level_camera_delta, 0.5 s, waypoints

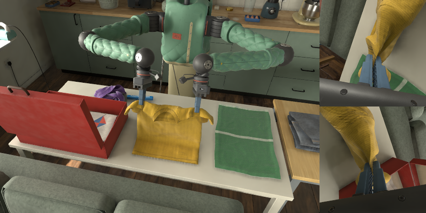R -81 696 878, -9 91 -41, -36 -41 -84, 4. L 173 694 824, -8 91 -41, 2 41 91, 4. Base. Camera 1739, 0 64 77, 100 -1 0

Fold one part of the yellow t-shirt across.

R511549555498500500496 L511549554498500500496 B500500500
